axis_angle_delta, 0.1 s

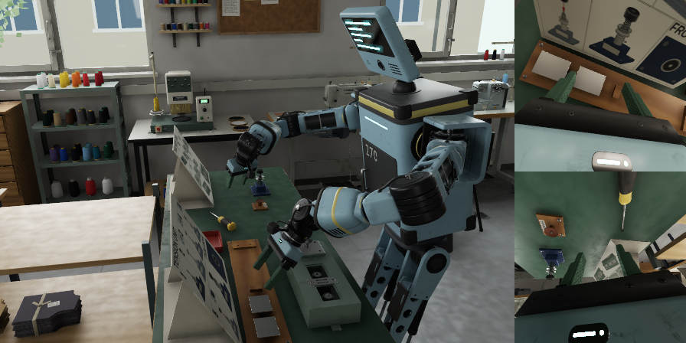R 537 -286 998, 21 -44 -87, 91 42 1, 56. L 534 289 950, 62 6 -78, 15 -99 5, 84. Base. Camera 711 1286 1619, -15 -93 -34, -99 17 -2

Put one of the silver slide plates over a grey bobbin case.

right position: 0.0 0.0 -0.1; rotation: -0.09 0.93 -0.37 0.3
left position: 0.6 1.1 -2.8; rotation: 0.28 -0.57 -0.77 8.4
base: 0.0 0.0 0.0
